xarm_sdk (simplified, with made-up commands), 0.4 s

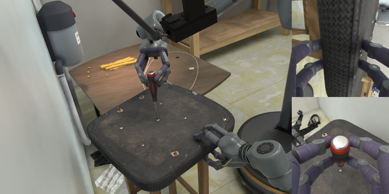R 663 -335 380, 67 49 -56, 59 -80 0, 20, tips 23 -19 174, 22 20 174, -22 21 175, -22 -21 175. L 647 -112 167, -11 -90 -43, -5 -42 90, 64, tips 22 46 175, 22 -37 175, -22 -37 175, -22 46 175. Camera 1243 318 873, -53 -65 -54, -71 69 -14
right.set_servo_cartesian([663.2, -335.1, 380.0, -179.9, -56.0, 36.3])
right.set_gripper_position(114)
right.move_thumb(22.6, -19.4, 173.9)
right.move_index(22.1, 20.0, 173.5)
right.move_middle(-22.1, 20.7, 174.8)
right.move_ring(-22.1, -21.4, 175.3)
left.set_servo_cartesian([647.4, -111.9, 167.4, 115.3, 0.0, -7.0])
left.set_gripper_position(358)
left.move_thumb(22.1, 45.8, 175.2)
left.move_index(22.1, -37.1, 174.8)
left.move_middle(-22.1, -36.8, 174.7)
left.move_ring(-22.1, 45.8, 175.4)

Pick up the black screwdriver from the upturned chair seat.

right.set_servo_cartesian([660.6, -333.4, 376.4, -179.9, -37.8, 36.6])
right.set_gripper_position(146)
right.move_thumb(22.0, -22.1, 174.9)
right.move_index(22.1, 24.5, 175.2)
right.move_middle(-22.1, 13.2, 171.7)
right.move_ring(-22.1, -13.5, 171.9)
left.set_servo_cartesian([647.3, -111.2, 165.6, 116.0, 0.0, -7.1])
left.set_gripper_position(275)
left.move_thumb(22.1, 14.1, 167.3)
left.move_index(22.1, 6.6, 157.8)
left.move_middle(-22.1, 5.8, 157.9)
left.move_ring(-22.1, -4.1, 158.6)
